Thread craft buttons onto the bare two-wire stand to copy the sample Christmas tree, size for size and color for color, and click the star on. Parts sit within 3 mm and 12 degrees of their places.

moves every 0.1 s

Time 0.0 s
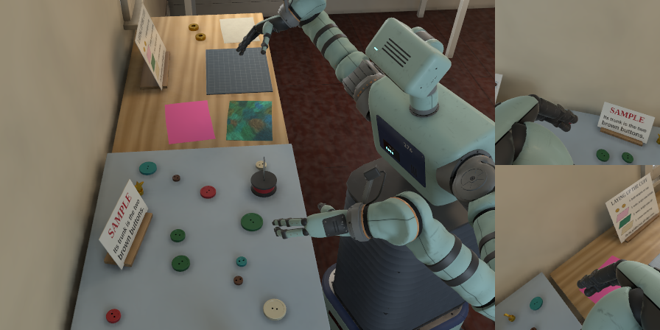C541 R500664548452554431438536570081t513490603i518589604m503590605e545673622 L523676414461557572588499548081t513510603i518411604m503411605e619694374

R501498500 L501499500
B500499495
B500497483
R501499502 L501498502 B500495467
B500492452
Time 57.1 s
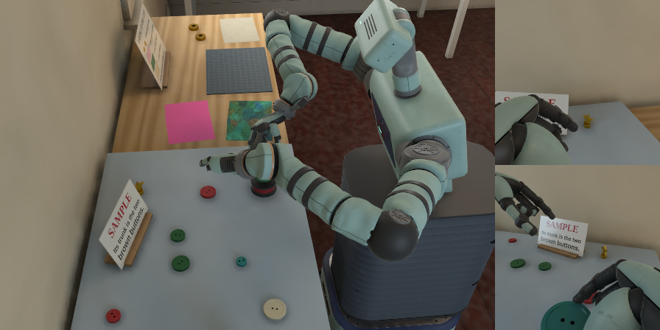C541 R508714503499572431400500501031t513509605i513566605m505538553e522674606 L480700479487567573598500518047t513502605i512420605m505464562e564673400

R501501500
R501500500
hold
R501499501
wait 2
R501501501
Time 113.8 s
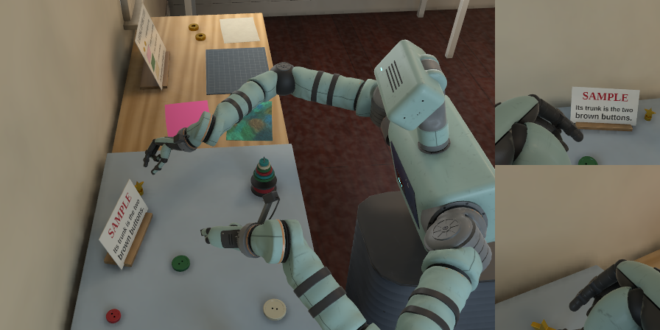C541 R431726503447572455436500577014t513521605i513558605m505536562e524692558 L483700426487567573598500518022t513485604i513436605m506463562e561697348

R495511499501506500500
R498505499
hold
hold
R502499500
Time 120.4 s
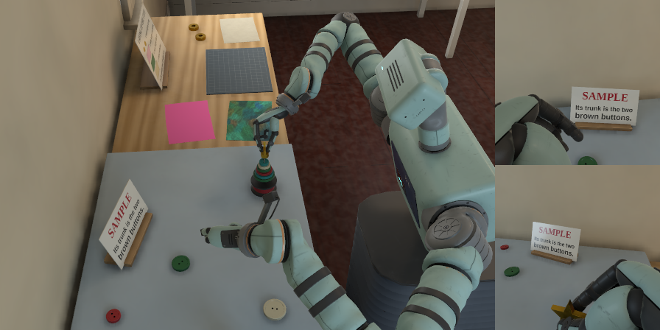C541 R509709503495572431400500508000t514532604i514546605m505538556e570673597 L483700426487567573598500518022t513485604i513436605m506463562e561697348

hold
hold
hold
hold
R500499499
hold
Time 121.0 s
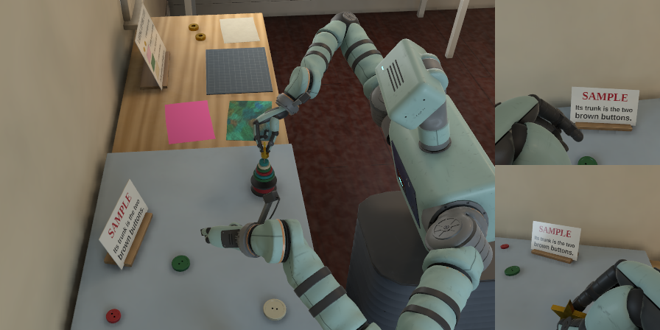C541 R509709503495572431400501508000t514532604i514546605m505538556e570673597 L483700426487567573598500518022t513485604i513436605m506463562e561697348

hold
hold
R500499500501497502500
R500500500501493504500
R500501500
R501502500
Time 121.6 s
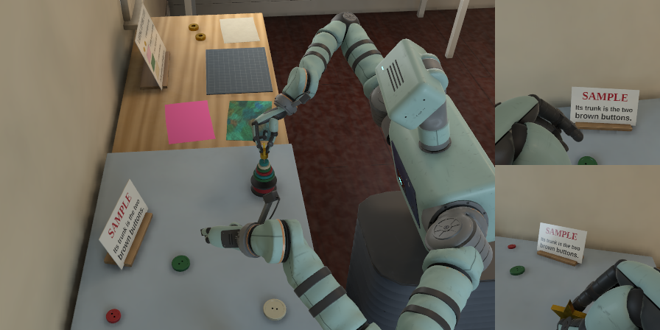C541 R508710503497572431400497502000t514532604i514546605m505538556e570673597 L483700426487567573598500518022t513485604i513436605m506463562e561697348

R501502500501500500500
R501501500
R501501500
R501502500
R501503500
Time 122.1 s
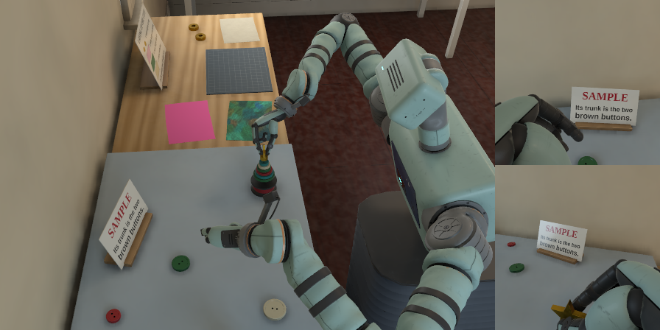C541 R508712503497573432400497502000t514532604i514546605m505538556e570674597 L483700426487567573598500518022t513485604i513436605m506463562e561697348

R501503500
hold
R502500500
hold
hold
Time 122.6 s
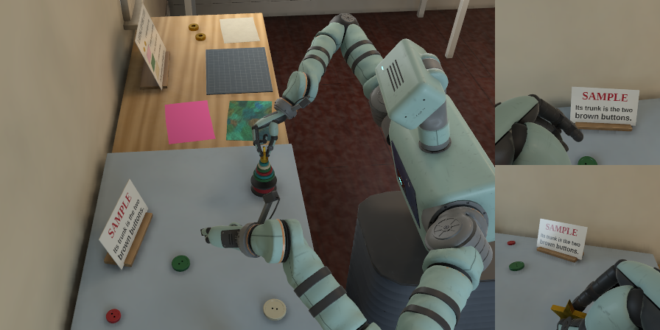C541 R508713503497573431400497502000t514532604i514546605m505538556e569674597 L483700426487567573598500518022t513485604i513436605m506463562e561697348

R501500500t500507498i501493498
R500502500t500512496i502489496
R501504500t500513495i502487495m500500498
R501505500t500513495
R500506499m500500498
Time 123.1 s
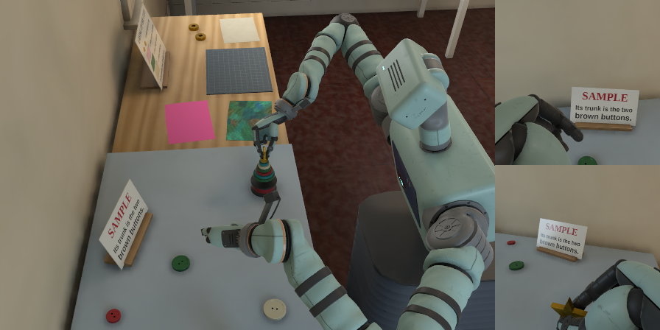C541 R508714503497573431400497502000t515533604i514546605m505538554e569674597 L484700426487567573598500518022t513485604i513436605m506463562e561697348

R500508499
R500508500
R500509499
hold
hold
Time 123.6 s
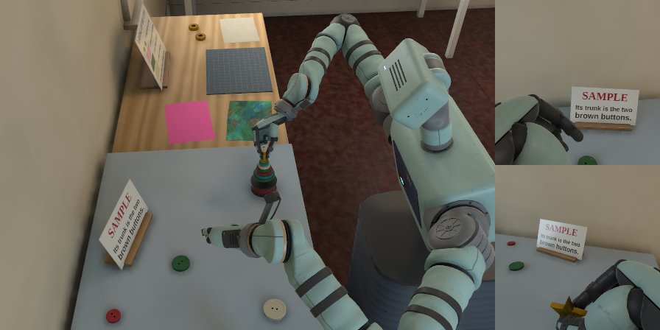C541 R508714503496572431400496502000t515533604i514545605m505538553e569675597 L484700426487567573598500518022t513485604i513436605m506463562e561698348

R500506499
R501503499
R501500499
R501498499
hold
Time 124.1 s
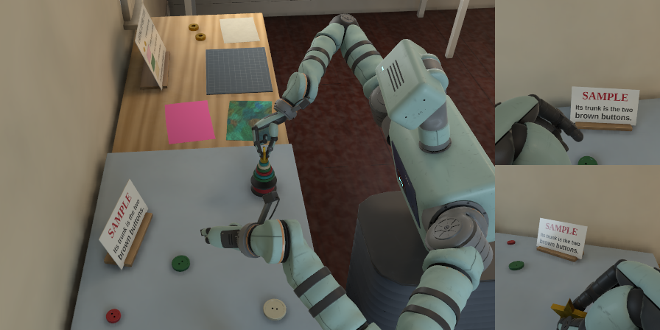C541 R508714503497573431400497502000t514532604i514545605m505538553e569675597 L483700426487567573598500518022t513485604i513436605m506463562e561698348

hold
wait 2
R501499500t501512496i502489495m500500499
R501498500t501509497i501491497
R501496499t501507498i501493498
R501495500t501506498i501495498
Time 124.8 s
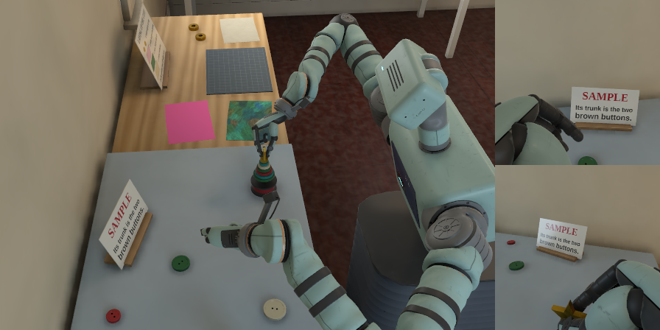C541 R508713503497573432400498502000t513532604i514546606m505538553e569674597 L483700426487567573598500518022t513485604i513436605m506463562e561697348

Rt502505498i501495498m500500502
Rt502505499i501496499
Rt502505499m500499503
Ri500497499
Rt501503499i500497499
Rt500501500i500499500m500501499
Rt500499500i500501500
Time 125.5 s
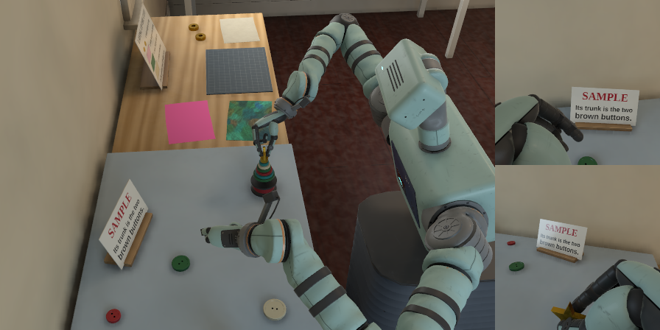C541 R508713503497573432400497502000t513531605i513547606m505537556e570674597 L483700426487567573598500518022t513485604i513436605m506463562e561697348

Rt500499500i500501500
Rt500498500i500502500
Rt500497500i500503500
Rt500494500i499506500m500499501
Rt500493500i499508500m500498503
Rm500500503
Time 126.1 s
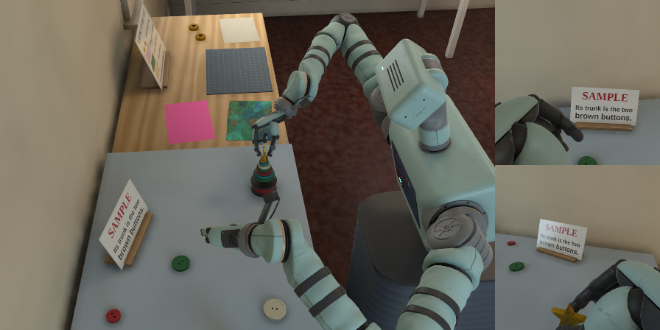C541 R508712503497573432400497502009t513524605i513554606m506536556e570674597 L483700426487567573598500518022t513485604i513436605m506463562e561697348

Rm500501504
Rm500501503
hold
Rm500500502
hold
hold
Rm500500501
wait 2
R501493504t500496500i500504500m500499501
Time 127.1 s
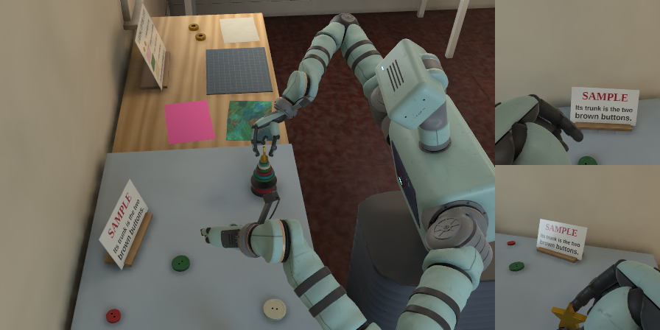C541 R508713503497573432400497502013t513522605i513557606m506537561e570674597 L483700426487567573598500518022t513485604i513436605m506463562e561697348

R501487508t500491500i500509500
R501482512500499499500t500486500i500514500
R502477515499498497500t500483499i500517499
R501468518499493498500t500481499i500518499
R500461520499489499500t500486500
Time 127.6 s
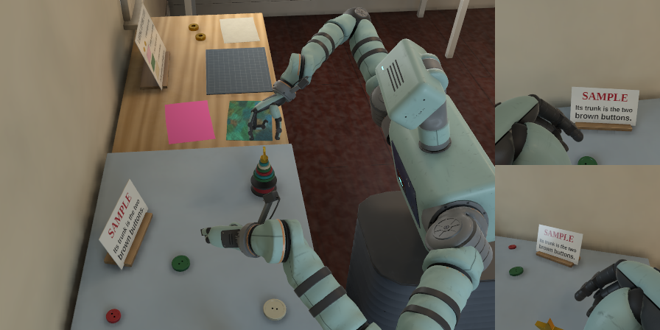C541 R508702510502572431400500497040t512504604i512576606m506536562e579669598 L483700426487567573598500518022t513485604i513436605m506463562e561697348

R500462518498489500500
R501468514498490500500
R502476510499492500500
R502484506499495500500
R501491503
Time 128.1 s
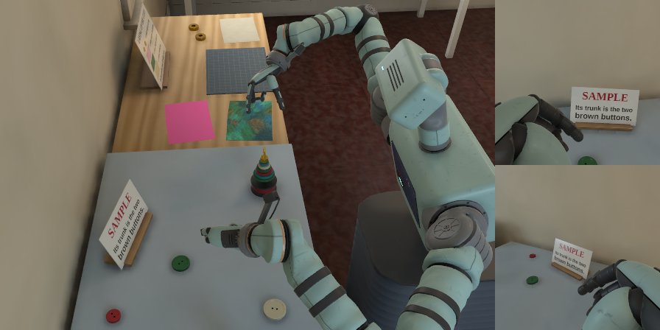C541 R509687517513571431402500482052t512495605i512583605m506536562e583668599 L483700426487567573598500518022t513485604i513436605m506463562e561697348

hold
hold
hold
hold
hold
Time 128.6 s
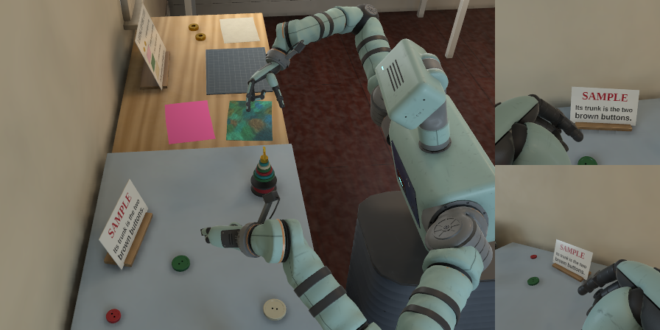C541 R509686518514571430402500481052t512495605i512583605m506536562e583668599 L483700426487567573598500518022t513485604i513436605m506463562e561697348

hold
hold
hold
hold
hold
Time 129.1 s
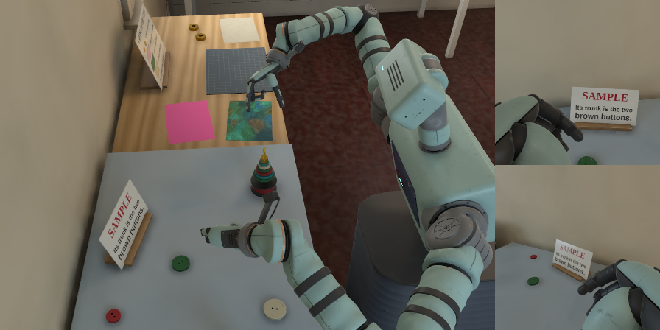C541 R509686518514571430402500481052t512495605i512583605m506536562e583668599 L483700426487567573598500518022t513485604i513436605m506463562e561697348

done
